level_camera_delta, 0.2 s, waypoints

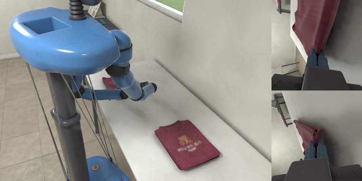R 56 1005 1515, -36 51 78, 21 86 -47, 8. L -145 1005 1426, -35 52 78, 21 85 -48, 7. Base. Camera 1050, 1 56 83, 100 -2 0

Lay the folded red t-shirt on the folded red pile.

R498479506499500500498 L498480505498499499498 B500500500
